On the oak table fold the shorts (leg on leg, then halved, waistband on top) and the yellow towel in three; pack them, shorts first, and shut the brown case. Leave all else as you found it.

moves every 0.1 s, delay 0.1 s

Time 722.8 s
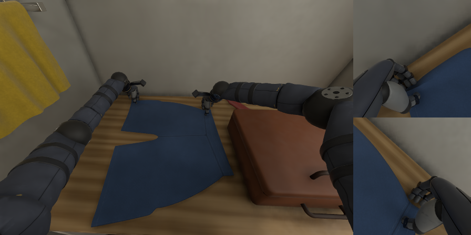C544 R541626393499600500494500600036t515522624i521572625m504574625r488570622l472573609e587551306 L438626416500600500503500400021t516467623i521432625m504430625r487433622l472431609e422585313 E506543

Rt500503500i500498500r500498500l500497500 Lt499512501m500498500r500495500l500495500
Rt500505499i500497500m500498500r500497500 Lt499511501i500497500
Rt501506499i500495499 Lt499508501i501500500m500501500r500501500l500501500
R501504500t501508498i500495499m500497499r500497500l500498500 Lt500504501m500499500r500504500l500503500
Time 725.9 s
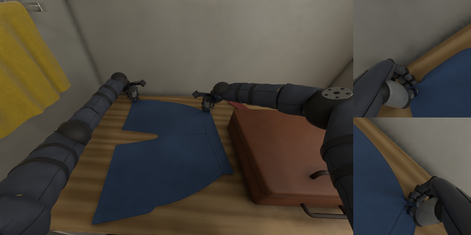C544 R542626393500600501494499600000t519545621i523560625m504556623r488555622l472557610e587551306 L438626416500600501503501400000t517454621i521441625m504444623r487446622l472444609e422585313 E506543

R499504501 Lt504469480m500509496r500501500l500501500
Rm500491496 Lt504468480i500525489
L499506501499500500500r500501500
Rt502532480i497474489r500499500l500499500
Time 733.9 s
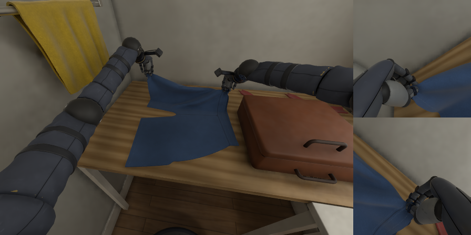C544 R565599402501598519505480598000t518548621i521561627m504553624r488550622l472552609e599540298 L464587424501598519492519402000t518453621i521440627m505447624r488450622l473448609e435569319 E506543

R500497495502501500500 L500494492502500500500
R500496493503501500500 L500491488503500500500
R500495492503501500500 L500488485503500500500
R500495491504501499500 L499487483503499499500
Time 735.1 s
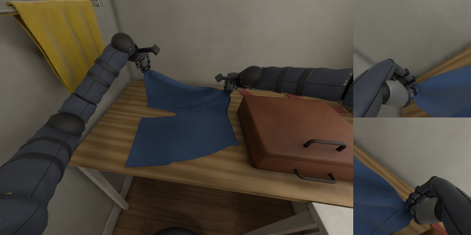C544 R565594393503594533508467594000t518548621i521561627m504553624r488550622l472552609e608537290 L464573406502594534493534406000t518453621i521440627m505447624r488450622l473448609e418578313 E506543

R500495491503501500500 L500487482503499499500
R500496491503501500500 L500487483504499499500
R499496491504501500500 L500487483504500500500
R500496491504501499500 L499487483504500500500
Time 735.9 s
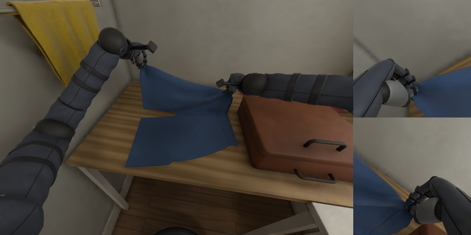C544 R565590387505590543510457590000t518548621i521561627m504553624r488550622l472552609e614537286 L464562393502590543494543410000t518453621i521440627m505447624r488450622l473448609e412579310 E506543

hold
hold
R500500499
hold
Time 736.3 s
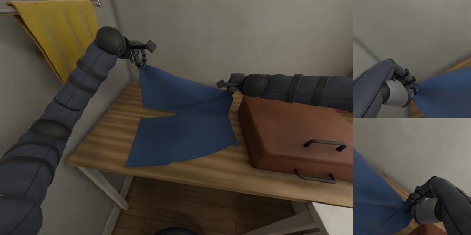C544 R565590386505590543510457589000t518548621i521561627m504553624r488550622l472552609e614537286 L464562392502590543494544410000t518453621i521440627m505447624r488450622l473448609e411579310 E506543

hold
hold
hold
L499499499
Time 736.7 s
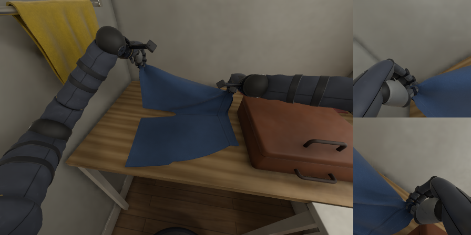C544 R565590386505590543510457590000t518548621i521561627m504553624r488550622l472552609e614537286 L464562392502590543494544410000t518453621i521440627m505447624r488450622l473448609e411579310 E506543

hold
hold
hold
hold
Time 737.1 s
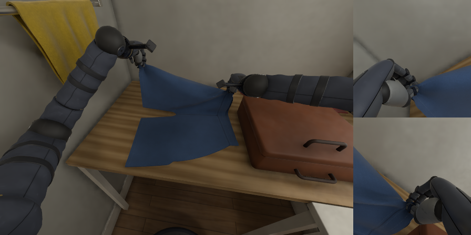C544 R565590386505590543510457590000t518548621i521561627m504553624r488550622l472552609e614537286 L464561392502590543494544410000t518453621i521440627m505447624r488450622l473448609e411578310 E506543

hold
hold
hold
hold
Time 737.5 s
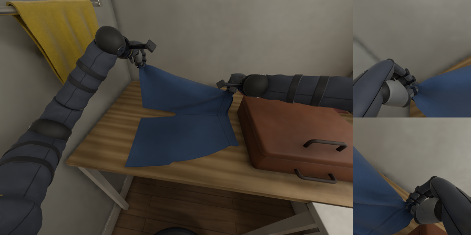C544 R565590386505590543510457590000t518548621i521561627m504553624r488550622l472552609e614537286 L464561392502590543494544410000t518453621i521440627m505447624r488450622l473448609e411579310 E506543

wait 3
L500499500
R500500501 L501499501 B499500501
R501500503 L501499503 B497500501
R500499505e496497503 L500499504 B495500501
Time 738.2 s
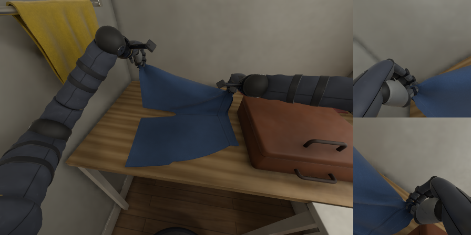C544 R565590386505590543510457590000t518548621i521561627m504553624r488550622l472552609e613537286 L464561392502590543494543410000t518453621i521440627m505447624r488450622l473448609e411578310 E506543

R501499506e495498504 L501499505 B494500501
R501499507e496499503 L502499507 B492500501
R502500508 L502500510 B491500501
R503499510501501500500 L502500511 B489500501
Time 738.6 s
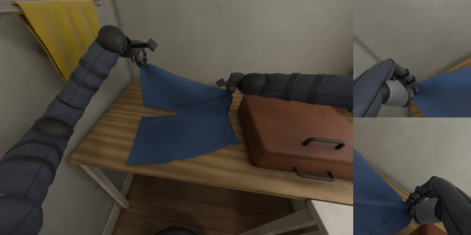C544 R565590389505590543510457590000t518548621i521561627m504553624r488550622l472552609e612537287 L465561395502590543494543410000t518453621i521440627m505447624r488450622l473448609e413577311 E506543

R502499511 L502499511 B488500502
R502499512 L502499512 B487500502
R503498513500500500500 L502499513 B486500502
R503499514 L503500515 B485500502
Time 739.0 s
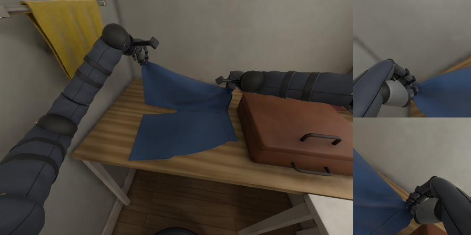C544 R566590395505590544511456589000t518548621i521561627m504553624r488550622l472552609e609538289 L465561401502590543494543410000t518453621i521440627m505447624r488450622l473448609e416576312 E506543

R503500514 L504500516 B485500502
R504500515 L504499516501501499500 B484500502
R504500516500501500500 L504499517 B483500502
R504499516 L503499517 B483500502
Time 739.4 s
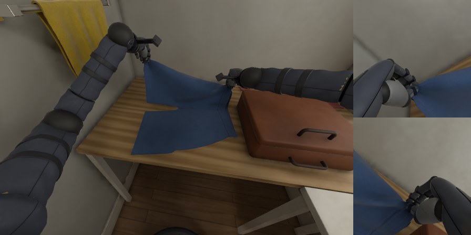C544 R568591401505590543511457589000t518548621i521561627m504553624r488550622l472552609e605539292 L467561408503590543493544410000t518453621i521440627m505447624r488450622l473448609e421574314 E506543

R504498515 L503499516 B483500503
R504499515 L504500517 B483500503
R504500516 L504499517 B483500502
R504500515 L505499516 B484500502
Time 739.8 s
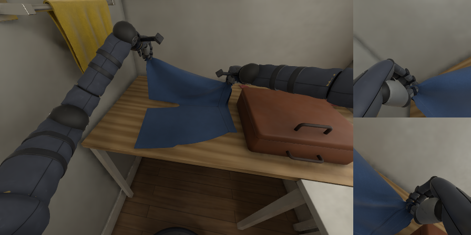C544 R569590408505590543511457589000t518548621i521561627m504553624r488550622l472552609e601540295 L469561415504590543493544410000t518453621i521440627m505447624r488450622l473448609e426571316 E506543

R505499514501501500500 L505499515500501500500 B484500502
R504499514 L504499515 B485500502
R504500513 L504500514 B486500502
R504499512 L504499513 B487500502
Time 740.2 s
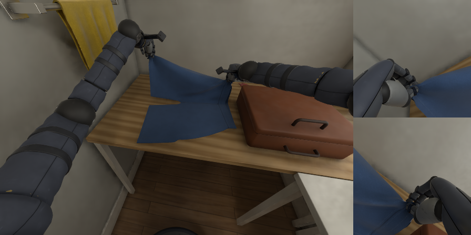C544 R571590414506590543512456589000t518548621i521561627m504553624r488550622l472552609e597542299 L470561422504590543492543410000t518453621i521440627m505447624r488450622l473448609e432567318 E506543

R504499511 L504500513 B488500501
R503500510500501500500 L503499511 B489500501
R503500509 L503500509 B490500501
R502499507 L502500508 B492500501
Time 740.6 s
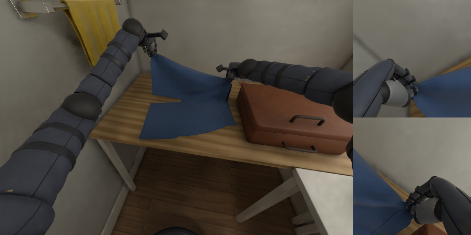C544 R572590419506590543513457589000t518548621i521561627m504553624r488550622l472552609e593544301 L472561427504590543492543410000t518453621i521440627m505447624r488450622l473448609e437564319 E506543

R502499506 L502499507 B493500501
R503500505 L502499505 B495500500
L503500503500501500500 B496500500
R502499501
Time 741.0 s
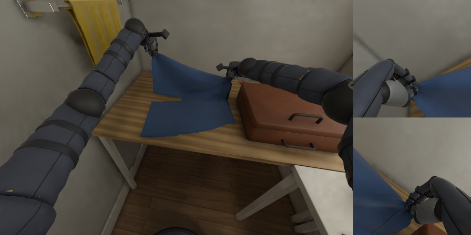C544 R573590421506590543513456589000t518548621i521561627m504553624r488550622l472552609e591545302 L473561430504590543492543410000t518453621i521440627m505447624r488450622l473448609e440561320 E506543

hold
L499499500
hold
hold
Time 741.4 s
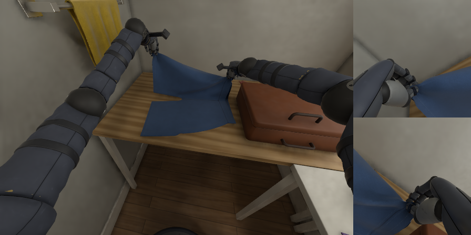C544 R574590421506590543513456589000t518548621i521561627m504553624r488550622l472552609e591545302 L473561430504590543492543410000t518453621i521440627m505447624r488450622l473448609e440561320 E506543

hold
B495500500
B483500500
B470500501
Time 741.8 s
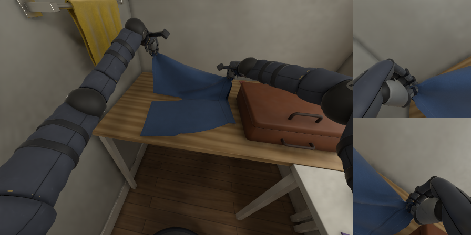C544 R574591421506590543513457589000t518548621i521561627m504553624r488550622l472552609e591545300 L473562430504590543492543410000t518453621i521440627m505447624r488450622l473448609e440561318 E506543

B464500501
B468500501
B481500501
hold
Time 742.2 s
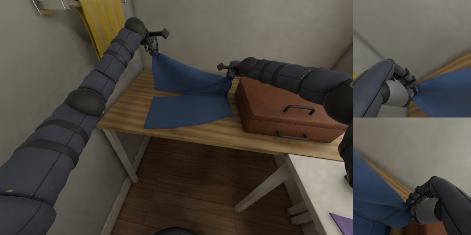C543 R574588422506590544513455589000t518548621i521561627m504553624r488550622l472552609e592545304 L473560430504590544492544411000t518453621i521440627m505447624r488450622l473448609e440562322 E506543

hold
hold
hold
hold
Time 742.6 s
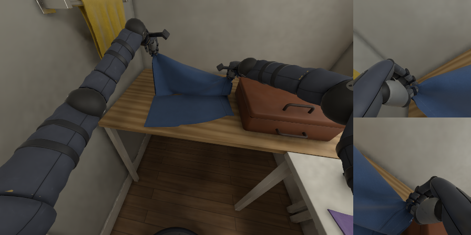C544 R574591421506590543513457589000t518548621i521561627m504553624r488550622l472552609e591545301 L473563430504590543492543410000t518453621i521440627m505447624r488450622l473448609e440561318 E506543

hold
hold
hold
hold
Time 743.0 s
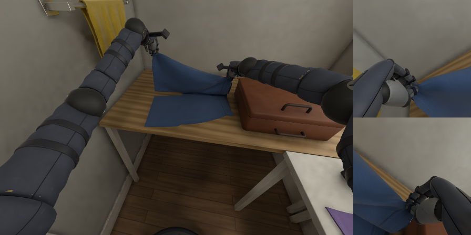C544 R574590421506590543513456589000t518548621i521561627m504553624r488550622l472552609e591545302 L473562430504590543492543410000t518453621i521440627m505447624r488450622l473448609e440561320 E506543

hold
R500499497 L500500496
R500502497 L500504495
R500504496500501499500 L499508492
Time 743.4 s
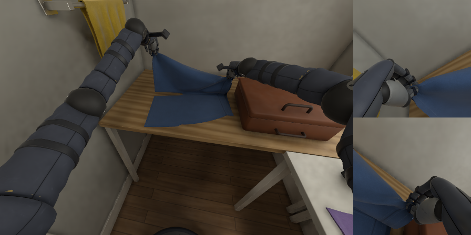C544 R574590421506590543513456589000t518548621i521561627m504553624r488550622l472552609e592545302 L473562430504590543492543410000t518453621i521440627m505447624r488450622l473448609e439563320 E506543

R499504494500501498500 L500510487501500500500
R498504491500501498500 L499512483
R499505490499501498500 L499514481501500500500
R500507490499502498500 L499515481
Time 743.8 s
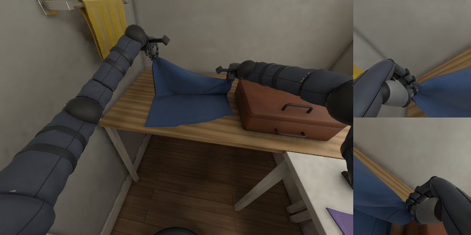C544 R573592418509590543513456589000t518548621i521561627m504553624r488550622l472552609e594544301 L473566424504590544492545411000t518453621i521440627m505447624r488450622l473448609e432572318 E506543

R499507491 L500516481501500500500
R499507491500501498500 L500516481
R499506491500501498500 L500516481
R499507490499501498500 L499515482501500500500
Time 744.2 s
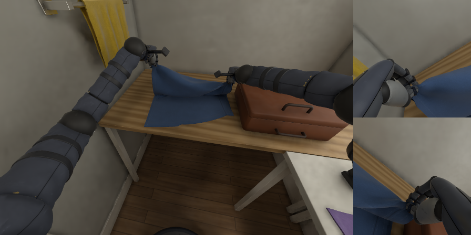C544 R573596414512590542514456589000t518548621i521561627m504553624r488550622l472552609e596544300 L473573416504589546492546412000t518453621i521440627m505447624r488450622l473448609e426581315 E506543

R499507491499501498500 L500516482
R499507491500502497500 L499516482501499500500
R498508491 L500516482
R499508491499501498500 L499516482
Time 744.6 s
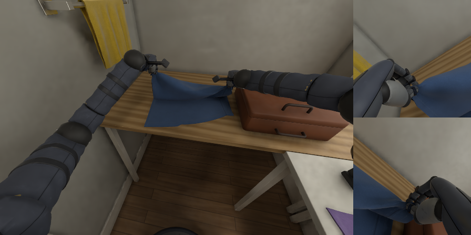C544 R573599410516589542514456589000t518548621i521561627m504553624r488550622l472552609e598544299 L473580408504588547492548412000t518453621i521440627m505447624r488450622l473448609e421589311 E506543

R500508492499501498500m501491495 L499516481501500500500
R499507492500502498500 L499516482e486512489
R499508491500502498500 L499517482
R499508492499501498500 L499517483501500500500
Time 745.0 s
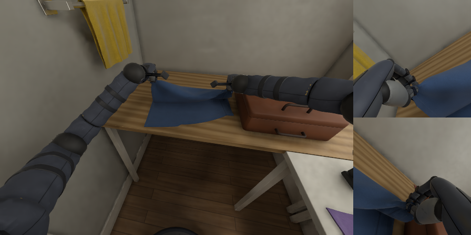C544 R573602407519589541515456589000t518548621i521561627m505553624r488550622l472552609e599545299 L473587401504587549493549413000t518453621i521440627m505447624r488450622l473448609e415594306 E506543

R499508492499501498500 L499517483
R499509492 L499517483
R499509492500501499500 L499517482501500500500
R500509492500501499500 L499517482
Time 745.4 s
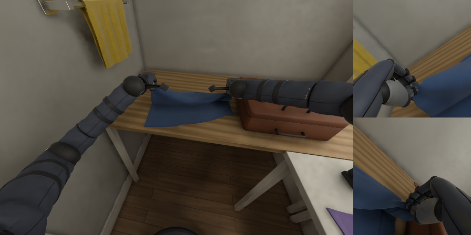C544 R572606404522589540515457589000t518548621i521561627m505553624r488550622l472552609e600546298 L472594393504587550493550414000t518453621i521440627m505447624r488450622l473448609e411600301 E506543

R500508492 L499517483
R499509493500501499500 L499517484
R499509493 L499517483500500500500
R499509493499500499500 L498517483
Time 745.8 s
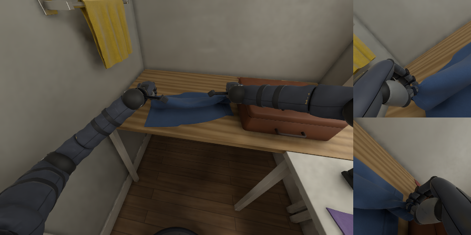C544 R572610401524589540515456589000t518548621i521561627m505553624r488550622l472552609e601547298 L472602386504586550493551414000t518453621i521440627m505447624r488450622l473448609e408605295 E506543

R500508493499500499500 L499518483
R499509493500501499500 L499518484501500500500
R499510493500501499500 L499518484
R499510494 L498518484
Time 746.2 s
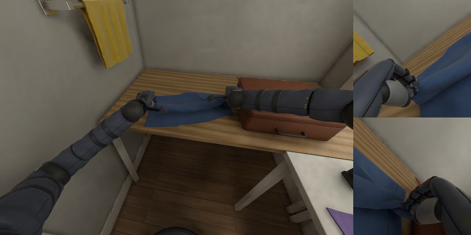C544 R572614398525589539515456589000t518548621i521561627m505553624r488550622l472552609e601549298 L471609379504586551493552415000t518453621i521440627m505447624r488450622l473448609e405610289 E506543

R499509494500501499500 L498518484e491506486
R499509494 L498517486501500500500e492505487
R499508495 L499514488
R500505496500500499500 L500510491
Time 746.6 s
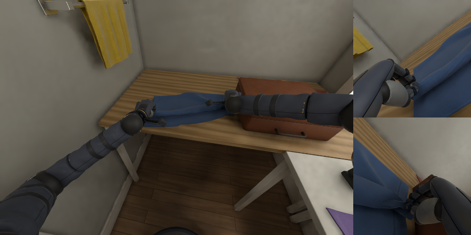C544 R571618395526588539516456589000t518548621i521561627m505553624r488550622l472552609e602550298 L471617373504585552493552415000t518453621i521440627m505447624r488450622l473448609e402612283 E506543

R500503498 L500506494
R500502499
hold
hold
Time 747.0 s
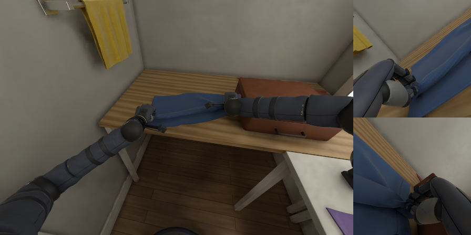C544 R572619394527588539515456589000t518548621i521561627m505553624r488550622l472552609e602551298 L471619371504585552493552415000t518453621i521440627m505447624r488450622l473448609e402613282 E506543

hold
L499500501499500500500
R500500500499500500500 L499501503498500500500
R500502501 L499502505497500500500
R500502502499500500500 L500502507496500500500
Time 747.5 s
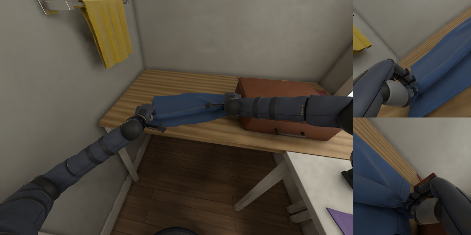C544 R572619395527588538515457589000t518548621i521561627m505553624r488550622l472552609e601551298 L471620372504586550493551414000t518453621i521440627m505447624r488450622l473448609e402613283 E506543

R500503502498501500500 L499503507496500500500
R500502502 L499503507496500501500
R499502501499500501500 L499502506496500501500
L500501504
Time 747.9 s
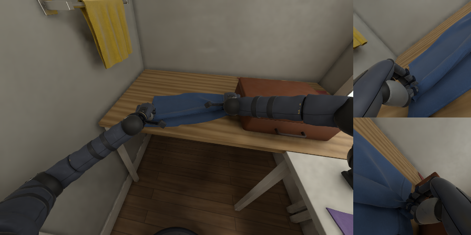C544 R571620395527589536516459590000t518548621i521561627m505553624r488550622l472552609e600551299 L470621375504589545492545411000t518453621i521440627m505447624r488450622l473448609e403611286 E506543

L500501502499500500500
R500500500
hold
hold
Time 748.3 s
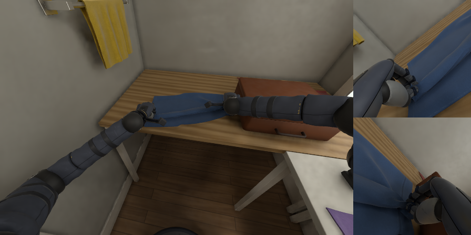C544 R571621395526590536516459590000t518548621i521561627m505553624r488550622l472552609e600551299 L470621375504590544492544410000t518453621i521440627m505447624r488450622l473448609e403611286 E506543

hold
hold
hold
L500501500
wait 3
Rt502529483i498473488m500492496l500501500 Lt503471483i498526489m500508496l500499500
Rt500513493i499483493m500498498r500504500l500504500 Lt500486493i499516493m500502498r500496500l499495500
Rt498494502i499494498m500504501r500508500l500507500 Lt498506501i499505497m500496500r500492500l500495500
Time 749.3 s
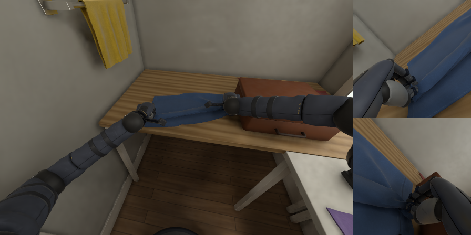C544 R571621395526590536516459590000t518547621i522561627m504554624r488551622l472553609e600551299 L470622376504590544492544410000t518453621i522440627m504446624r488449622l473447609e403611286 E506543

Rt497487503i499499498m500506501r500508499l500508500 Lt497513503i499500499m500494501r500491500l500494500
Rt496486503i499499499m500506502r500506500l500506500 Lt497514503i499501499m500495501l500494500
Rt497488502i500500499m499504501 Lt497511502m500497501l500495500
Rt499496501m500501500 Lt499504501
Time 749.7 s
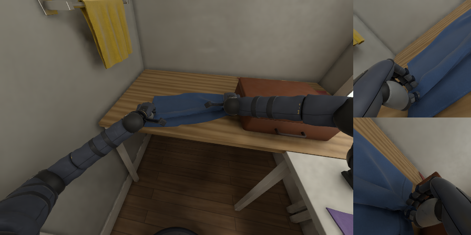C544 R571621395526590536516459590012t515533625i521559625m504560626r488560622l472561609e600551299 L470622376504590544492544410011t515467624i521441625m504440625r487440622l472439609e404611286 E506543

Rt500501500 Lt500499500
Rt501497500i500506501m500505500r500505500l501506500 Lt501503500i500494500m500495500r500495500l500494500
Rm500505500
Li500496500l500496500
hold
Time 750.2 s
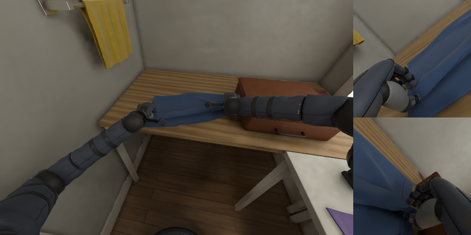C544 R571621395526590536516459590020t515529625i521564626m504564625r488564622l473567610e600551299 L470622376504590544492544410020t515470625i521436625m504436625r487436622l472433609e404611286 E506543

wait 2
Rt500495500i500505500m500505500r500506500l500505500 Lt500505500i500495500m500495500r500495500l500495500
hold
Lr500496500
hold
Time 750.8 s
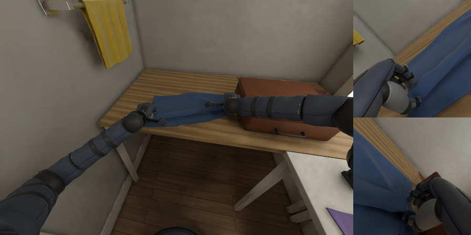C544 R571621395526590536516459590030t515524625i521569626m504569625r488570622l473572610e600551299 L470622376504590544492544410029t515475625i521431625m504431625r487431622l472428609e404611286 E506543

Lt500501500
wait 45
Rt500496500i500505500m500504500r500504500l500504500 Lt500504500i500495500m500496500r500496500l500495500
hold
Ll500497500
Li500499500
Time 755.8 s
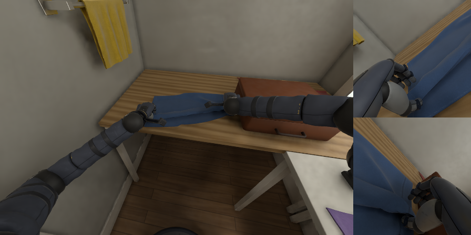C544 R571621395526590536516459590039t515520625i521574626m504574625r488575622l473576610e600551299 L470622376504590544492544410038t515480624i521426625m504426625r487426622l472423609e404611286 E506543

Lt500501500r500499500
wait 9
R500498500499499500500t500499500m500501500l500501500 L501498500499500500500t500501500m500499500l500499500
R499496500t500497500i500502500m500503500r500502500l500503500 L501495500498499500500t500503500i500497500m500497500r500497500l500497500
R499491499498498501500r500503500 L501491501497499500500m500497500
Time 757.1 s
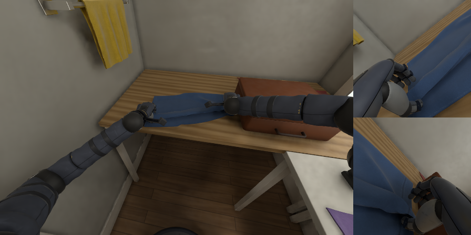C544 R571620395526590535515460590041t515519625i521575626m504575625r488575622l473577610e600551299 L470621375503591542493542410041t515481624i521425625m504425625r487425622l472422609e404611287 E506543

R497488499497496503500 L502488501496498500500t500504500i500497500m500497500r500497500l500497500
R496485499496495504500t500496500i500504500m500504500r500504500l500504500 L504486501494498500500t500504500i500497500m500496500r500496500l500496500
R494485499495495504500t500497500i500503500m500502500r500502500l500503500 L505485500493498501500i500497500
R494487500495495503500t500495500i500505500m500505500r500505500l500505500e501486496 L504487501493497501500t500505500i500495500m500495500r500495500l500495500
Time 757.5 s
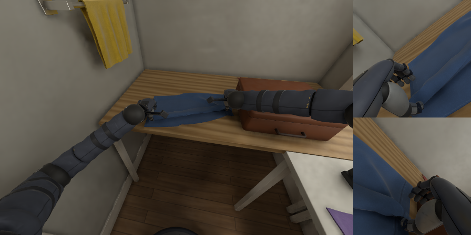C544 R569615395520593532511466593049t515515625i521579626m504579625r488579622l473582610e602546297 L472615376502594535495535407050t515486624i521421625m504420625r487420622l472418609e407608292 E506543

R494490500495495503500t500497500i500502500m500502500r500502500l500502500e499488498 L504492502493497500500t500503500m500497500r500497500l500497500
R493495500495495503500t500495500i500504500m500505500r500505500l500504500 L505496502493497500500t500504500i500496500m500496500r500496500l500497500
R492498500494495503500m500503500 L505498502494497500500t500503500i500497500m500497500r500497500l501497500
R490500500493496502500t501496500i500504500m500504500r500504500l500503500 L506500502494497500500t500503500i500497500m500497500r500497500
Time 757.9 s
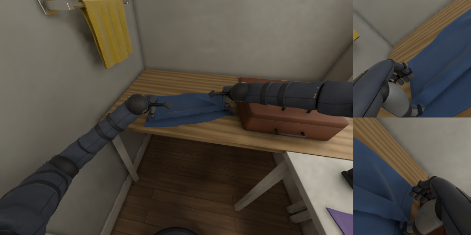C544 R566612395513596525505474596058t514510625i521583626m504583625r488584622l472586610e602543297 L473613376501597526500526403059t515490625i521416625m504416625r487415622l472413609e412606297 E506543

R488500501493496502500t501496500i500504500m500504500r500504500l500503499 L507501502493497500500t500504500i500497500m500497500r500497500l500497500
R486500501493496502500 L508500503493498500500m500497500
R486500501493496502500t500497500i500504500m500503500r500503500l500503499 L508500503493498499500t500504500i500497500m500497500r500497500l500498499
R485500501494496502500m500502500l501500500 L508500503494497499500
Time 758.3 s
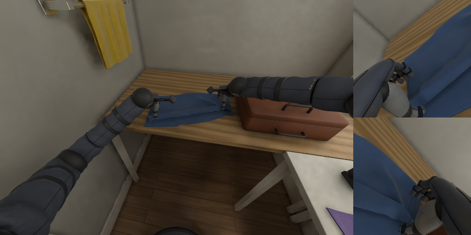C544 R560612395510598516500484599066t515506625i521587626m504587625r488588622l472590609e598542299 L477614377501599516503516401066t514494625i521413625m504412625r487412622l473412609e418604301 E506543

R485501501494496502500t500497500i500503500m500503500r500503500l501501500 L508501503494497500500t501503500i500497500m500497500r500497500l500496499
R485502501493496502500l500501500 L508501503493497500500
R486503501493497501500t500497500i500503500m500503500r500503500l500504499 L508501503493497500500t500503500i500497500m500497500r500497500l499494498
R486503501493497501500 L507502503493497500500
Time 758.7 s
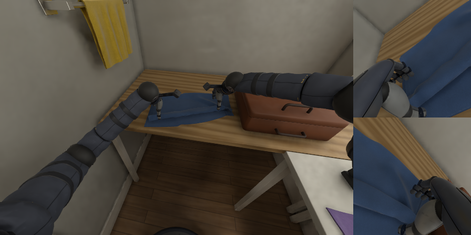C544 R554613395507600506495494600072t515503625i521591626m504591625r488591622l473592608e593543301 L480614378500600506508506400073t515497625i521410625m504409625r487409622l473409608e424602305 E506543

R487502501493496502500t500497500i500503500m500503500r500503500l500503499 L507502503494497499500t500503500i500497500m500497500r500497500l500496498
R489502502493496502500 L506502502494497499500l500498499
R490503502493496502500t500497500i500503500m500503500r500503500l499503499 L505502502494497500500t500503500i500497500m500497500r500497500l500497499
R492504501493496502500 L504502502493498500500
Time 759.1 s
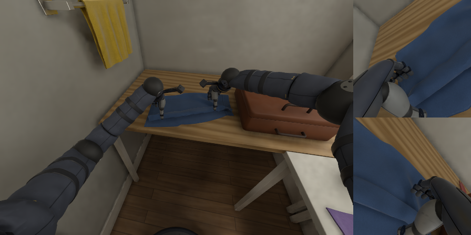C544 R549614395504600496490504599079t515500625i521594626m504594625r487594622l472595607e588547304 L483615379501600497512496401079t515500625i521406625m504406625r487406622l473407608e430600308 E506543

R494505501494496502500t500498500m500502500r500502500l500502499 L503503502493498500500t500502500i500498500m500498500r500498500
R496506501495497501500 L502505501495498500500
R498509500496498501500 L501508500497498500500e501499501
R500514500 L500513500
